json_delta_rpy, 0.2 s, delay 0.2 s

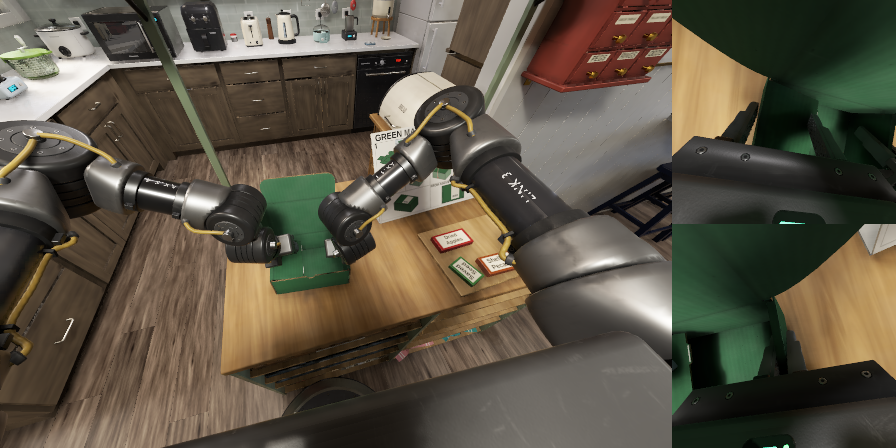R 523 -113 885, 52 -2 -85, -4 -100 0, 9. L 529 61 914, 49 -15 -86, -4 -99 15, 69. Base. Head -11 49. Camera 150 -18 1449, 64 -13 -76, -20 -98 0

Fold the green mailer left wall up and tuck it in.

{"right": {"grip": 0.06}, "left": {"position": {"x": 0.0, "y": 7.4, "z": -10.8}, "rotation": {"roll": 4.6, "pitch": -0.2, "yaw": 0.4}, "grip": 0.39}, "base": {"forward": -0.1, "left": 0.0, "turn_left": 0.1}}
